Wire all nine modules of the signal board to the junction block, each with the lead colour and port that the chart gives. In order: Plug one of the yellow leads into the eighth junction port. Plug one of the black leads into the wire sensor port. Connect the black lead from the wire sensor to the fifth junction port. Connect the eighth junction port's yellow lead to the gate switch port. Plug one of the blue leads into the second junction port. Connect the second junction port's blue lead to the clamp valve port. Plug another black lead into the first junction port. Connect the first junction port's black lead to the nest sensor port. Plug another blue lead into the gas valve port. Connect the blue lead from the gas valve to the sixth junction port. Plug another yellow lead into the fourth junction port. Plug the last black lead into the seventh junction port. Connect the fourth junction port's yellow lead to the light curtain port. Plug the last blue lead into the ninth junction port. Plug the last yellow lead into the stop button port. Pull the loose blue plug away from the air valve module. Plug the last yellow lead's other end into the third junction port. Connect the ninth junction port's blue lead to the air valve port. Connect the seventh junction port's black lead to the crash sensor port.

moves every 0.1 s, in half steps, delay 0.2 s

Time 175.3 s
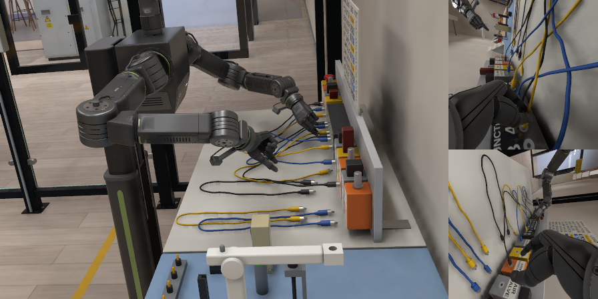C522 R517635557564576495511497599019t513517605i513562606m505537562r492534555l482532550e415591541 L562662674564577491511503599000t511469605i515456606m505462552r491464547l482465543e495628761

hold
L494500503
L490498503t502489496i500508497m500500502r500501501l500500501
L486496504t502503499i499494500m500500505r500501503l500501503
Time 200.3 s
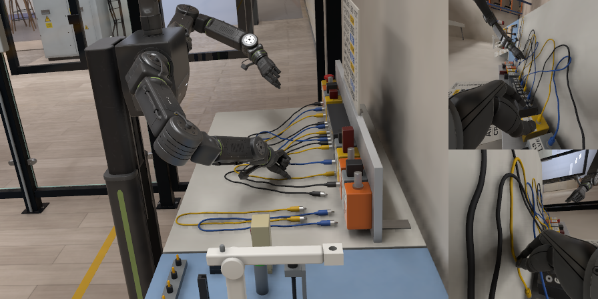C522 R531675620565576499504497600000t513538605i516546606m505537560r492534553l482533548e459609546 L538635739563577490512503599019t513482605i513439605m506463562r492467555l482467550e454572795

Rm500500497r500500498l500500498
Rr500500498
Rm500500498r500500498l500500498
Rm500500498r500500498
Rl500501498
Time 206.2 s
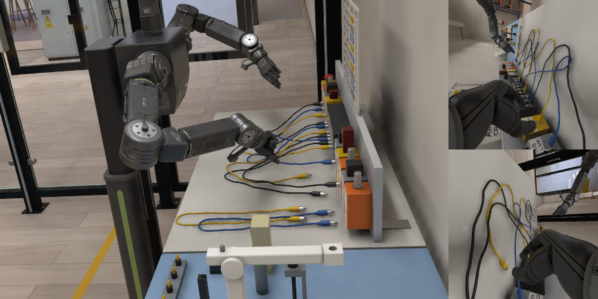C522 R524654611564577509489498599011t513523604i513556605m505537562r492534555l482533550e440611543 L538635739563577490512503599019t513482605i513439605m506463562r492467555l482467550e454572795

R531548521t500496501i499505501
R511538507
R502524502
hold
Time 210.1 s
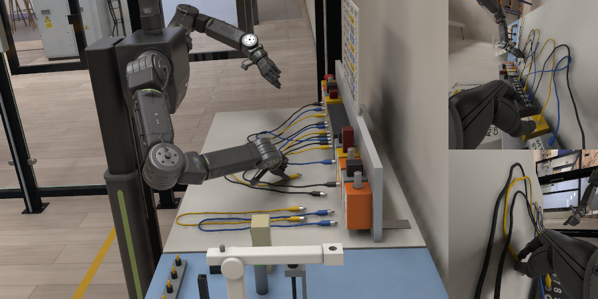C522 R528674617561576520472497596000t513531605i517545606m506537558r492534552l483533547e447628553 L538635739563577490512503599019t513482605i513439605m506463562r492467555l482467550e454572795

R497396488500504500500
R519410474500514500500
R543438453500526500500m500500498r500500498l500500498
R563466435500538500500
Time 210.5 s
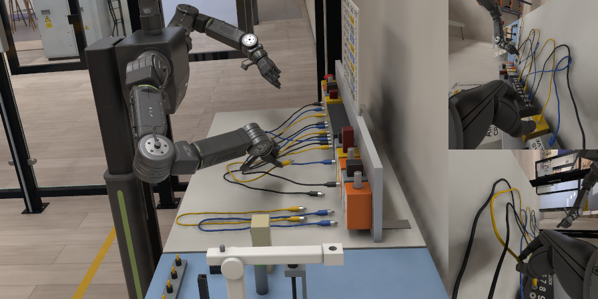C522 R524660615562576519473497596000t510533604i514545606m506537555r492534550l483533545e443619547 L538635739563577490512503599019t513482605i513439605m506463562r492467555l482467550e454572795

R576486423500546500500t504510497i502488496m500501498r500501498l500501499
R578500423500546500500t504509498i501490497
R575514431500542500500t504510497i501488496
R562526447500532498500t504512496i501487495r499501499l500501499
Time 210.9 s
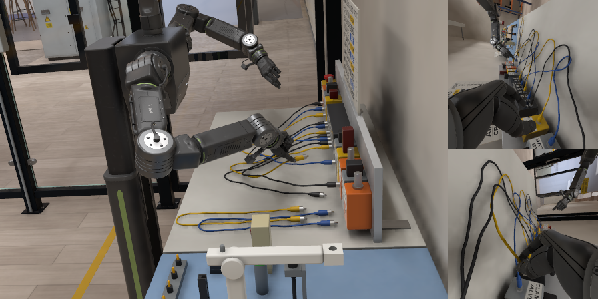C522 R535655605564577506494497600000t509532604i514546606m506538553r492534548l482533544e444616545 L538635739563577490512503599019t513482605i513439605m506463562r492467555l482467550e454572795

R549538466500520498500t505515495i503485494
R532536482t505516494i503484493
R517528492r500501499l500501500
R508516497
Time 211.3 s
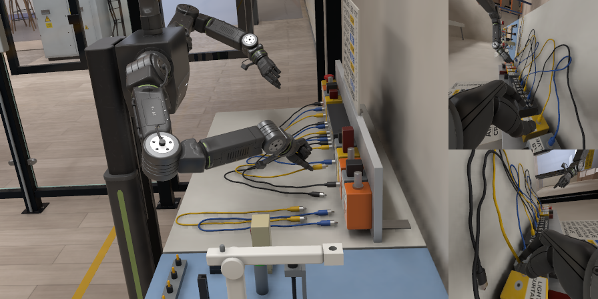C522 R545659596564577496511496599000t510532604i515545606m506538553r491535548l482534543e448619547 L538635739563577490512503599019t513482605i513439605m506463562r492467555l482467550e454572795

Rt503511497i500488496l500501500
Rt503508498i500491497m500500501
Rm500499502r500500501l500500501
hold
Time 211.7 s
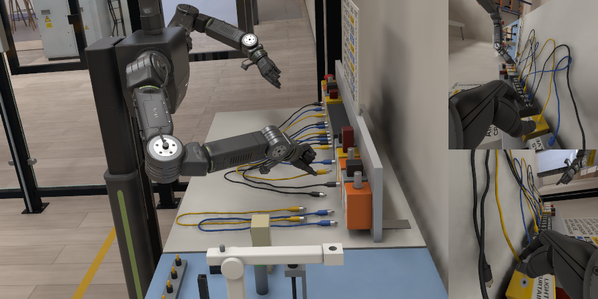C522 R547662596564576495511497599000t509532604i514546606m506538553r491536547l482535543e449621549 L538635739563577490512503599019t513482605i513439605m506463562r492467555l482467550e454572795

Rr500500502l501499501
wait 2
R502500498500504500500
R506500495500510502500
R511500493500516502500
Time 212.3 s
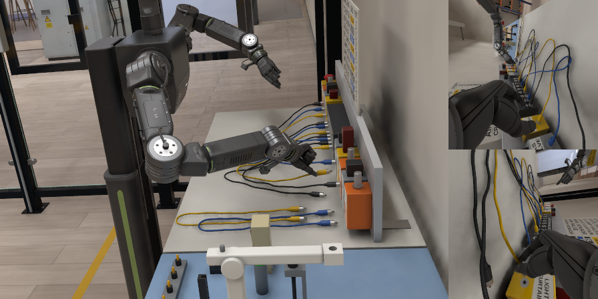C522 R547662596564576495511497599000t509531605i514544606m506537555r492536549l482534544e449621549 L538635739563577490512503599019t513482605i513439605m506463562r492467555l482467550e454572795

R513500492500518502500
R515500494
R518500496
hold
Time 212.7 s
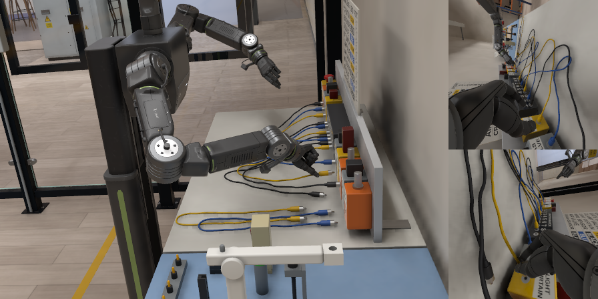C522 R549662595563577491518497598000t509531605i514544606m506537555r492536549l482534544e450622550 L538635739563577490512503599019t513482605i513439605m506463562r492467555l482467550e454572795

hold
Rt503511497i501491497m500500501l500500501
Rt504513496i502490496
R502498498500500500500t504514496i502489496m500500499r500500499l500500499
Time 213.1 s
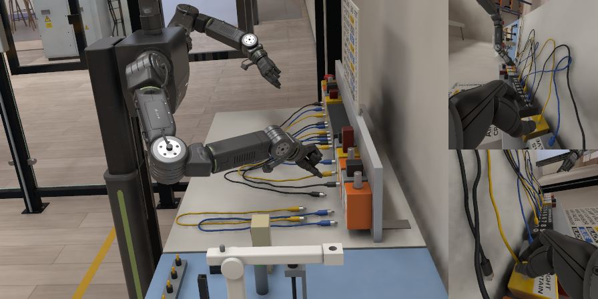C522 R551662594562577489521497598000t510530605i514544606m506537555r492536549l482534544e451623550 L538635739563577490512503599019t513482605i513439605m506463562r492467555l482467550e454572795

Rt503516495i502487495r500500498
Rt503516494i502485494
R502498502500506500500t504517494i503484493m500501499l500501499
R505498506500518500500
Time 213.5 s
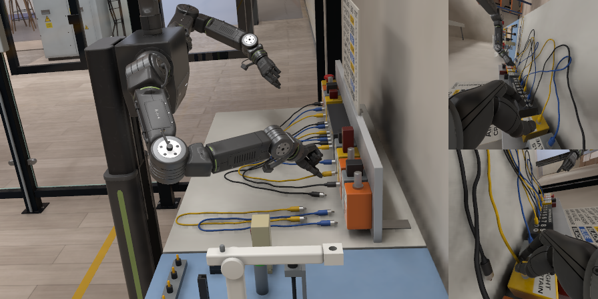C522 R551662594562577489521497598000t510531605i514545606m506537554r492536548l482534544e451623551 L538635739563577490512503599019t513482605i513439605m506463562r492467555l482467550e454572795

R505498511500528500500t502513496i499488495
R508496513500534500500t503514496i501487495m500500499
R510496513500538498500t503516495i502485494
R513496509500538498500t504518494i503484494
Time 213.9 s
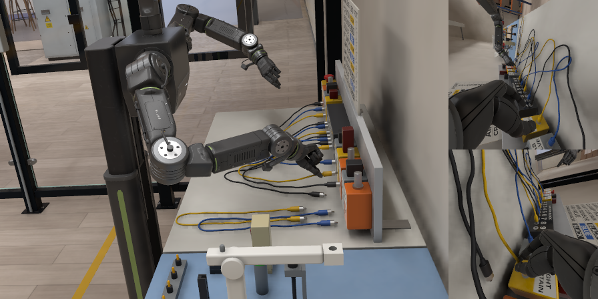C522 R551662595561578485528497596000t511531605i514545606m506538553r492536547l482535543e451624551 L538635739563577490512503599019t513482605i513439605m506463562r492467555l482467550e454572795

R516496502500532498500
R522498498500522498500
R528498495i503485494
R527500493t504522493i503486494
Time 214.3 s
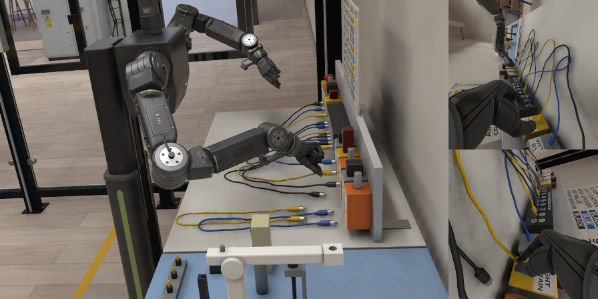C522 R552662596557578473547497588000t511530606i514543605m506538552r492536547l482535543e452630555 L538635739564577490512503599019t513482605i513439605m506463562r492467555l482467550e454572795

R519502494500492500500
R509500491500476500500t503526492i502487494
R503500490500462498500
R497500488500454498500
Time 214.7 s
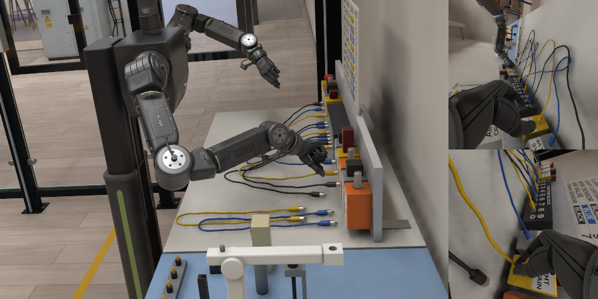C522 R554662596555578471550497586000t511525607i515538604m506538552r492536547l482535543e453631557 L537635740564576490512503599019t513482605i513439605m506463562r492467555l482467550e454572795

R493502489500452498500
R491502489500450500500
R493500491500458500500
hold
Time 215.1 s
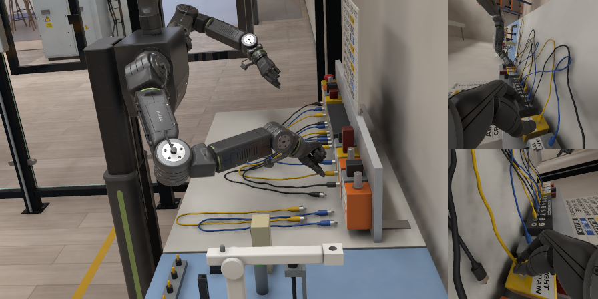C522 R553662596561578483530497595000t512528607i516540605m506538552r492536547l482535543e454625553 L538635739564577490512503599019t513482605i513439605m506463562r492467555l482467550e454572795

hold
hold
hold
R498500500
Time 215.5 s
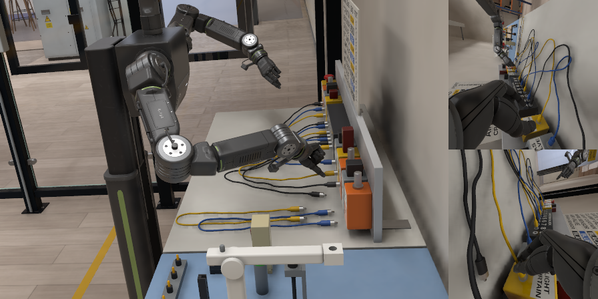C522 R553662595563578494512497599000t512529606i516542605m506538552r492536547l482535543e455623551 L538635739563577490512503599019t513482605i513439605m506463562r492467555l482467550e454572795

Rt502523493
R494500501t501515496i500491496m500499502r500500501l500500501
R490498501t501500498i498506500m500498506r500499505l500499502
R486494502t501489498i499513499m500500507l501498506
R480488500500498500500t501485498i499518499m500501506r500498506l500498504
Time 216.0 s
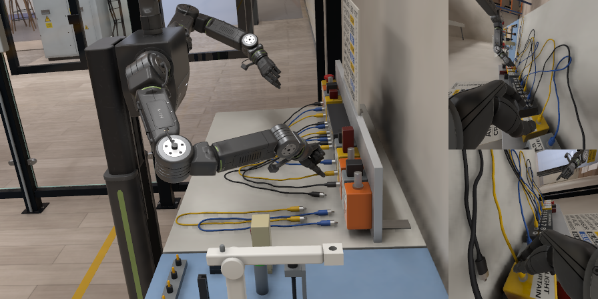C522 R553662595563578495512497599000t512530606i515543606m506538553r492536547l482535543e454623551 L538635739563577490512503599019t513482605i513439605m506463562r492467555l482467550e454572795

R471472491500496498500m500500502r500499504
R463460474500490500500t500494499i499508500m500500502l500500501
R463464436500480500500t500499500i499501500m500499503l501500501
R467476399500470500500r500500501
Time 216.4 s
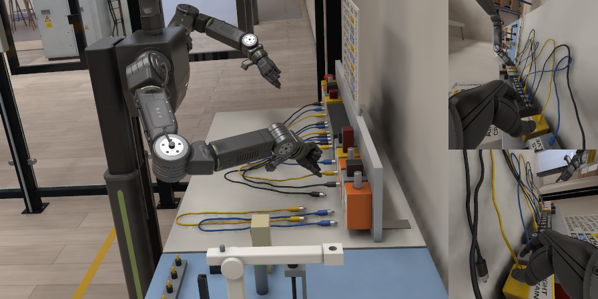C522 R550660595563578495511497599018t513518604i513560605m506537560r492534554l482533548e452621550 L538635739563577490512503599019t513482605i513439605m506463562r492467555l482467550e453572795

R470490373502462498500l500500501
R473498364502460498500l500500501
R475512370502460498500l500500501
R479528388502464498500
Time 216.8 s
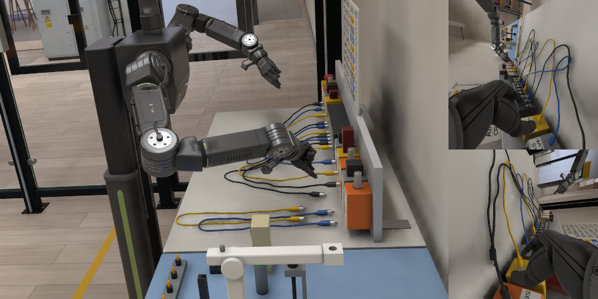C522 R545656582563578503498498600019t513517604i512561605m506536563r492534555l482533549e447615546 L538635739563577490512503599019t513482605i513439605m506463562r492467555l482467550e454572795

R485542421502476498500e529506509
R493548456e525508509
R498538480
R499524492
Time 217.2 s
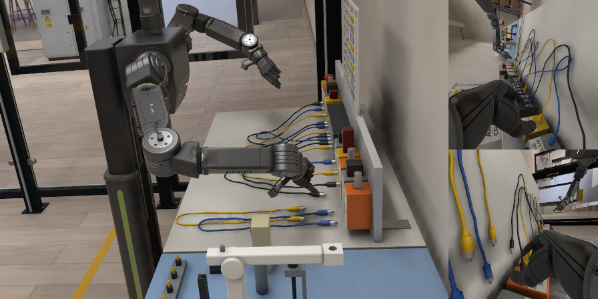C522 R541659564562576517477496597019t513517604i512561605m506536563r492534556l482533550e450615546 L538635739563577490512503599019t513482605i513439605m506463562r492467555l482467550e454572795

R498510498498500500500
hold
R498502500
hold
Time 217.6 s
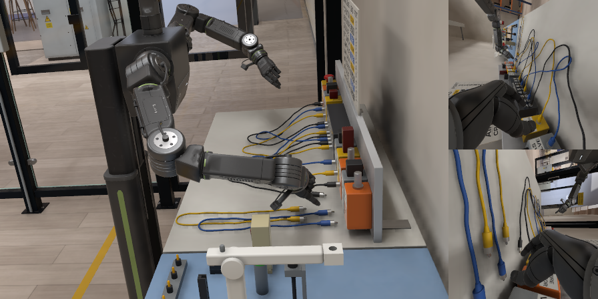C522 R541664561562576518476497597019t513517604i512561605m506536563r492534556l482533550e452616547 L538635739563577490512503599019t513482605i513439605m506463562r492467555l482467550e454572795

hold
hold
R498512502500498500500t500503500i500498500
R500526502500496500500t500505500i500496500
R502538500i500496500
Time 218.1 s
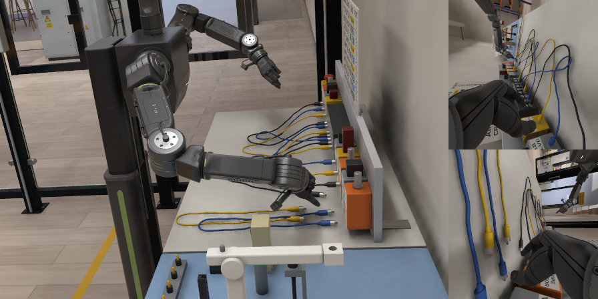C522 R541665561562577518476497597019t513517604i512561605m506536563r492534556l482533550e452616547 L538635739563577490512503599019t513482605i513439605m506463562r492467555l482467550e454572795

R502544500500496500500t500504500i500496500
R500542500t500504500i500496500
R500538500t500504500i500496500
R498526500t500504500i501496500
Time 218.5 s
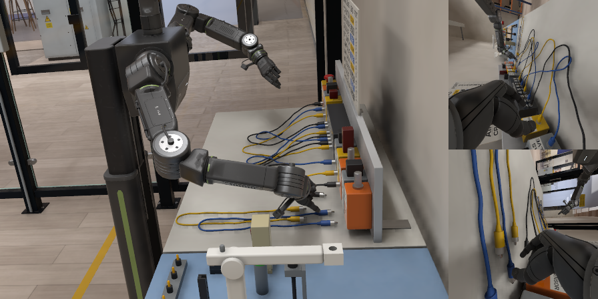C522 R542671561561577520473497596012t513522604i513557605m506536563r492534556l482533550e454619549 L538635739563577490512503599019t513482605i513439605m506463562r492467555l482467550e454572795

Rt500504500i501496500
Rt500504500i501496500
Rt501504500i500496500
Rt501505500i500495500
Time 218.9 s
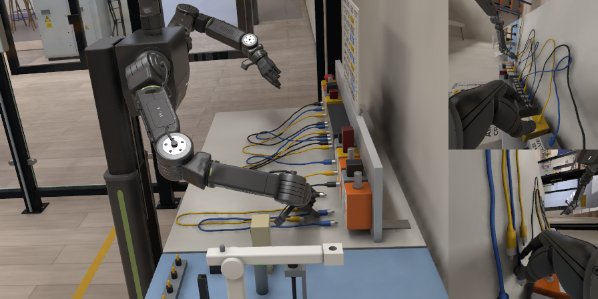C522 R542675561561576520473497596005t511526604i513553605m506536563r492534556l482533550e456621551 L538635739563577490512503599019t513482605i513439605m506463562r492467555l482467550e454572795

Rt501505500i500495500
Rt501505500i501494500
Rt501505500i501493500
Rt501503499i501495499
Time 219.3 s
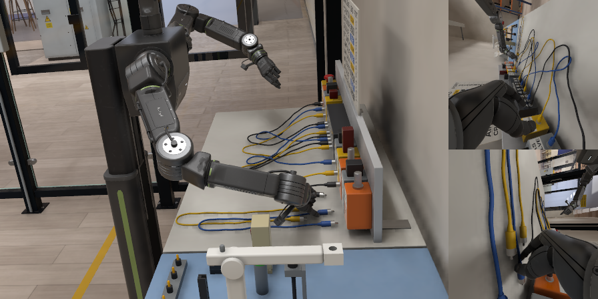C522 R542675561561576520473497596000t512531605i513550606m506536563r492534556l482533550e456621551 L538635739563577490512503599019t513482605i513439605m506463562r492467555l482467550e454572795

R500502500t502510497i502489496m500500498r500500499
R500496500t502515495i503484494m500500497r500500497l500500498
R498476500t502517494i503482493l501500498
R494448499m500500497
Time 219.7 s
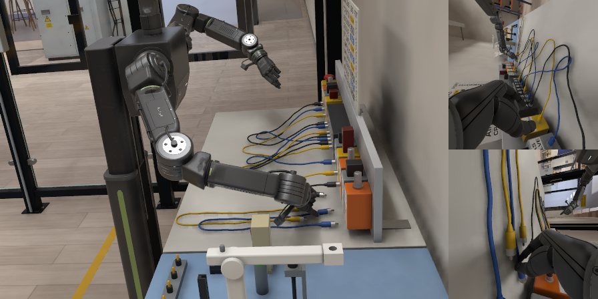C522 R542675561561576520473497596000t512532605i513548606m506536562r492534555l482533550e456621551 L538635739563577490512503599019t513482605i513439605m506463562r492467555l482467550e454572795

R492418501t501514495i501485494m500500497r500500498l501500498
R489400509500498500500t501509497i497490496r500500498
R494404537500492500500t502510497i498489496m500500497r500500498l500500498e485456476
R498422569500484500500t504512496i501487495r500500498l500500498e500466484
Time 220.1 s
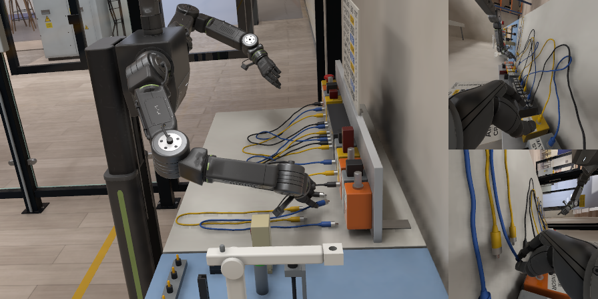C522 R541667561561577519473497596000t511533605i516546606m506536558r492534552l483533547e454618549 L538635739563577490512503599019t513482605i513439605m506463562r492467555l482467550e454572795

R505452602502476500500t504513496i502486495m500500497r500500498e518490500
R508476624502470500500t505515495i502485494r500500498l500500498e534510512
R511492636502468500500i502484493m500500498r500501498l500501498e549516521
R512496640500468500500m500501498e553514524
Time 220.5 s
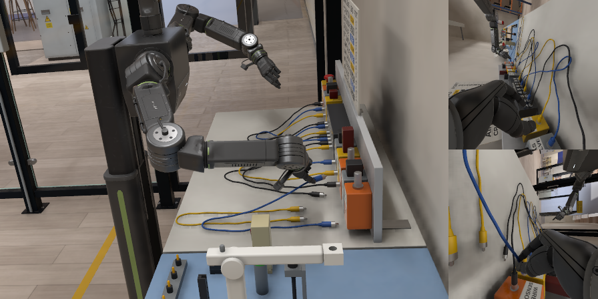C522 R541655573559577524465497594000t509533605i514546606m506536555r492533550l482533545e452612545 L538635739563577490512503599019t513482605i513439605m506463562r492467555l482467550e454572795

R512498640500474500500t503515494
R510498640500480500500r499501499l500501499
R508498642502496500500
R508498642502510500500
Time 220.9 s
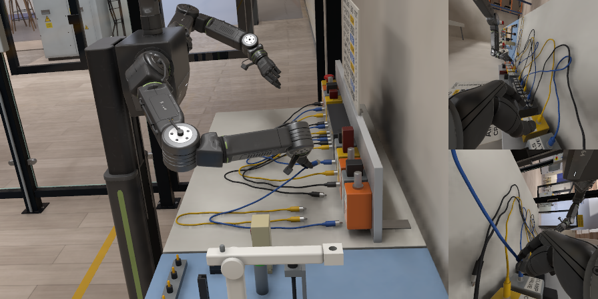C522 R544655596554577534450497587000t511534605i517546606m506537553r492534548l482534543e460615549 L538635739563577490512503599019t513482605i513439605m506463562r492467555l482467550e454572795

R506496644502520498500
R506496644502524498500r500501499
R504496644502526498500e539534544
R505498634502528500500e540536548
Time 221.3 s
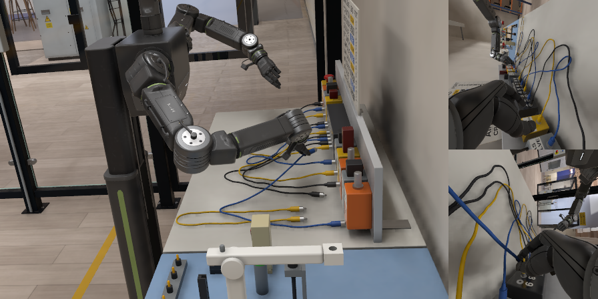C522 R545655619556577531454497589000t510534604i517546606m506537553r491535547l482535543e466619554 L538635739563577490512503599019t513482605i513439605m506463562r492467555l482467550e454572795

R505500596502534500500
R506500552502540498500
R504502514502546498500
R503504492502548498500
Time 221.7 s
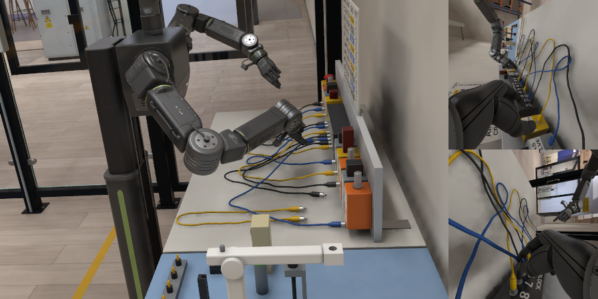C522 R547655639560577522469497595000t510534604i517546606m506537553r491536547l482535542e473624561 L538635740563577490512503599019t513482605i513439605m506463562r492467555l482467550e453572795

R506510483502548498500t504513496i499487495
R512518483502544498500t503508498i498491497
R517530486500536500500m500500501r500500501l500500501
R519534490500528500500t505510497i501489496
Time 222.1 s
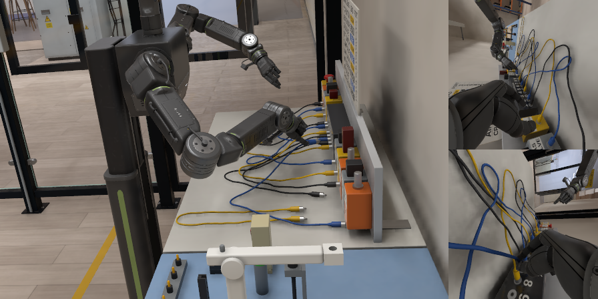C522 R548656637564577505495497600000t509534604i515546606m506537553r491536547l482535542e470626561 L538635739563577490512503599019t513482605i513439605m506463562r492467555l482467550e453572795

R515528494t505512496i502488495
R508518497500510498500t505514496i502486495
Rt505512496i502488496m500500499r500501499
Rt505508498i502491497m499500500
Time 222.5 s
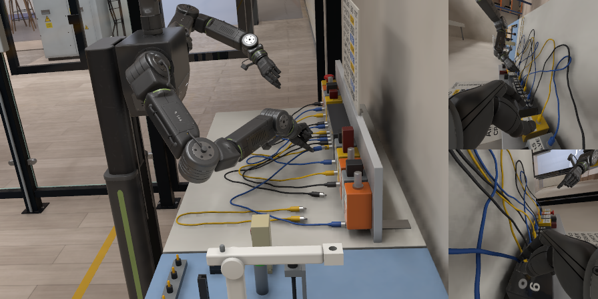C522 R551661636564577496510497599000t508533605i514546606m506537554r491536548l481535543e469631564 L538635739563577490512503599019t513482605i513439605m506463562r492467555l482467550e453572795

Rt505509498m500500501r500500501
Rl501499501
hold
hold
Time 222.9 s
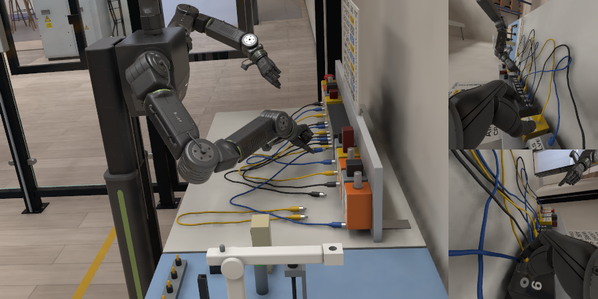C522 R552662636564576495511497599000t509533605i515546606m505537554r492536548l482535543e468632564 L538635739563577490512503599019t513482605i513439605m506463562r492467555l482467550e453572795

hold
hold
hold
hold
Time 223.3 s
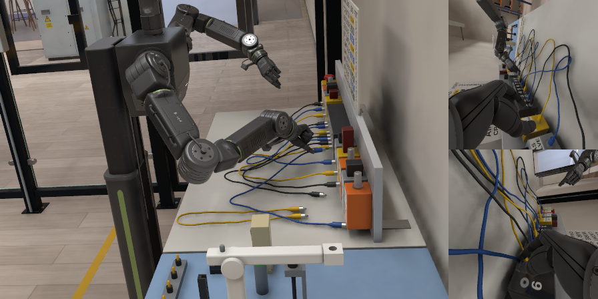C522 R552662636564576495511497599000t509533605i515546606m506537554r492536549l482534544e468632564 L538635739563577490512503599019t513482605i513439605m506463562r492467555l482467550e453572795

hold
hold
R500500498500508500500
R502500498500518502500
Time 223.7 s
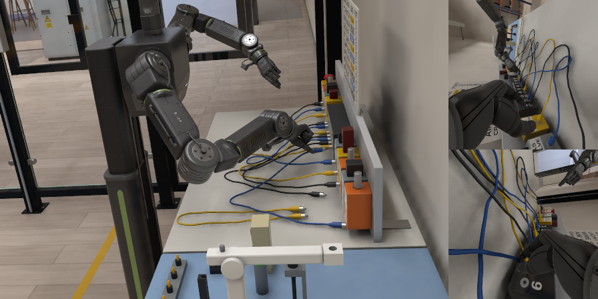C522 R552662636564576495511497599000t509533605i515546606m506537554r492536549l482534544e468632564 L538635739563577490512503599019t513482605i513439605m506463562r492467555l482467550e453572795

R502500500500530502500
R504500500500536502500e495532531
R504500500500536500500i501490497m500500501
R504498500500530500500t505511497i501488496
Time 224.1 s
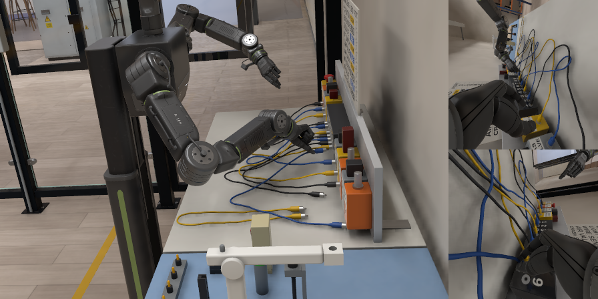C522 R552662635563577489522497598000t509533605i515546606m506537554r492536549l482534544e468634566 L538635739563577490512503599019t513482605i513439605m506463562r492467555l482467550e453572795

R500498500500520500500t505512496i501487495m500500499r500500499
R500498498500512500500i501488496l500501499
R498500498t504510497i501490497m500500499l500501500
Rm500500501r500500501
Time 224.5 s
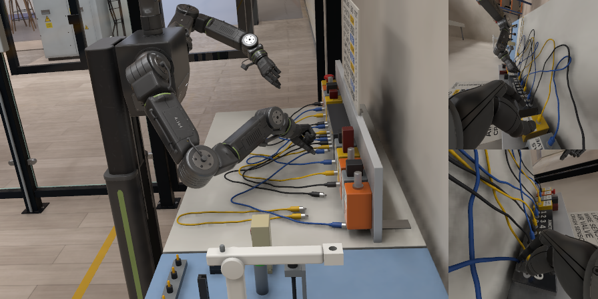C522 R553662635560578479537497593000t509533605i514546606m506537555r492536548l482534544e467638571 L538635739563577490512503599019t513482605i513439605m506463562r492467555l482467550e453572795

Rl500500501
hold
hold
hold
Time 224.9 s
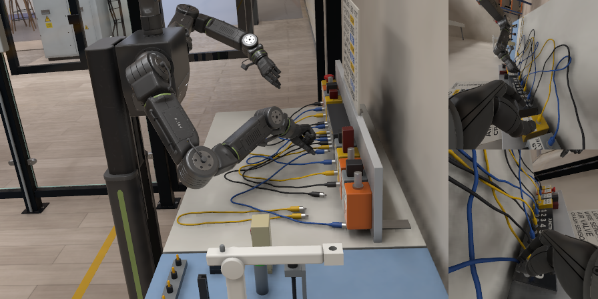C522 R553662635559577478538497592000t509532605i514545606m506537555r492536549l482535544e467639572 L538635739563577490512503599019t513482605i513439605m506463562r492467555l482467550e453572795

hold
hold
hold
hold
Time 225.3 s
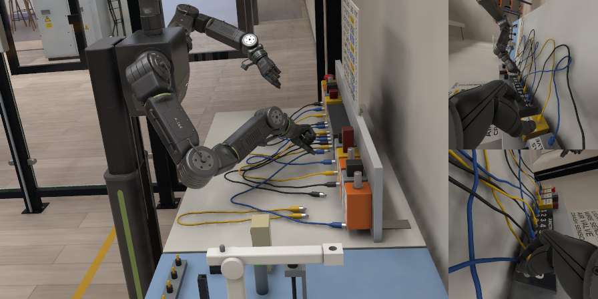C522 R553662635559577478538497592000t509532605i514545606m506537555r492536549l482535545e467639572 L538635739563577490512503599019t513482605i513439605m506463562r492467555l482467550e453572795

hold
hold
hold
hold
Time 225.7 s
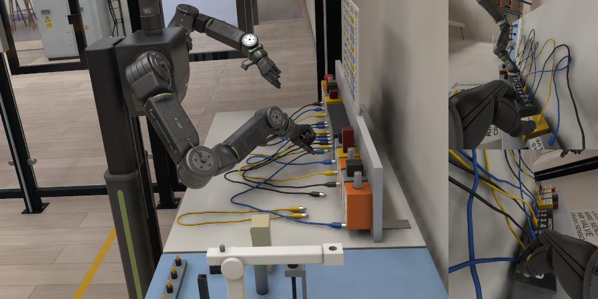C522 R553662635559577478538497592000t509532605i514545606m506537555r492536549l482535545e467639572 L538635739563577490512503599019t513482605i513439605m506463562r492467555l482467550e453572795

hold
R502498498
R508496497
R514496496
R516498496
R512498497
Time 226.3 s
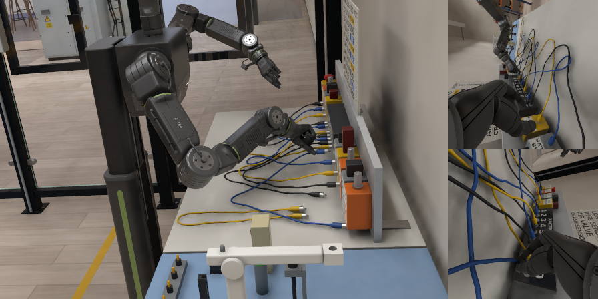C522 R553662635559577478538497592000t509532605i514545606m506537555r492536549l482535545e467639572 L538635739563577490512503599019t513482605i513439605m506463562r492467555l482467550e453572795

hold
Rt505512497i501490497
Rt504513496i501489496
Rt505515495i502487495m500500499r500500499l500500499
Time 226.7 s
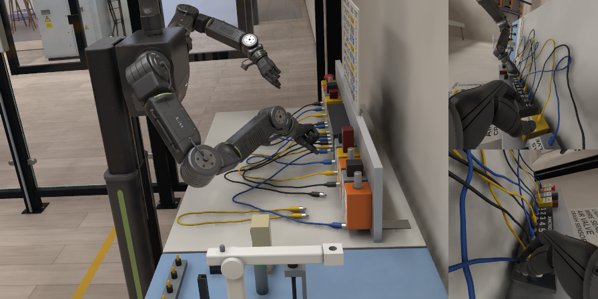C522 R555662635559578478538497592000t509532605i514545606m506537555r492536549l482535545e469639572 L538635739563577490512503599019t513482605i513439605m506463562r492467555l482467550e453572795

Rt505516495i502486495r500500498
R502500500500502498500t505517494i502485494m500500498
R504500504500508498500t505519493i502483493l500500499
R507500507500514498500
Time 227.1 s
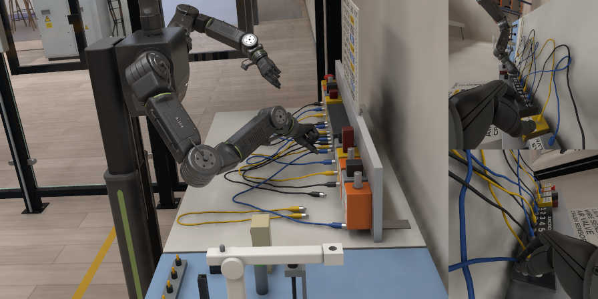C522 R555662635559578478538497592000t509532605i515545606m506537554r492536548l482535544e469639573 L538635739563577490512503599019t513482605i513439605m506463562r492467555l482467550e454572795

R511498507500518500500t504517494i500486494r500501499
R515498504500518500500t505518494i502485494
R522500500500514500500t505519494i503484494e508516533
R528500497e509512529
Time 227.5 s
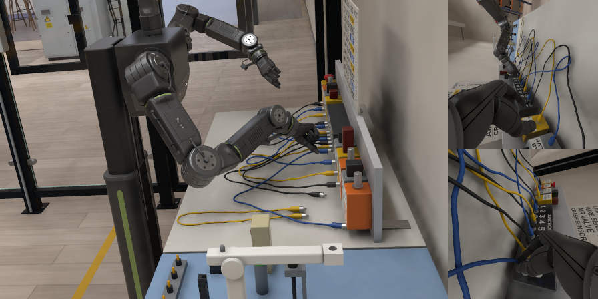C522 R556662636558577475543497590000t509532605i514544606m506537553r492536547l481535543e469641576 L538635739564577490512503599019t513482605i513439605m506463562r492467555l482467550e454572795

R527500493t504520493e508506521
R523502493500498500500t504524493i502486494
R513500492500484498500
R507500491500470498500
